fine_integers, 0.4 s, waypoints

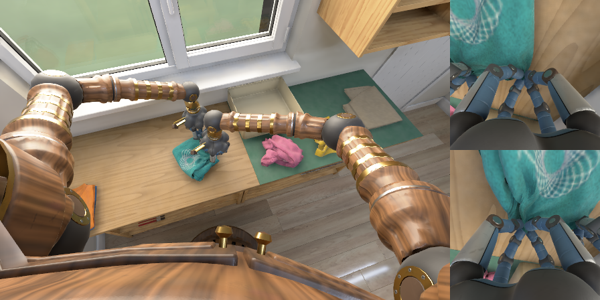R 546 133 879, 4 5 -100, 100 2 5, 12, tips 0 -17 176, 13 0 172, 1 15 176, -8 -1 176. L 646 230 879, -4 -5 -100, -2 100 -5, 1, tips 0 11 178, 18 1 174, 2 -9 178, -6 0 179. Base. Camera 102 13 1766, 46 7 -88, 15 -99 0
54583,13281,87882,-21895,-22462,-1036,1243,0,-1656,17598,1331,-29,17181,125,1547,17606,-802,-63,17615,64643,22972,87912,335,-30954,796,110,0,1134,17777,1797,72,17431,150,-936,17830,-624,43,17942,0,0,0

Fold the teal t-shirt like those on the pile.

54580,13273,87878,-21892,-22462,-1036,0,0,344,16264,-531,-37,15912,-21,-1545,15349,2318,35,15189,64651,22996,87934,331,-30955,795,3233,0,2687,17910,2638,-50,17913,-41,-2742,17839,-2689,-25,17872,5,-5,-1
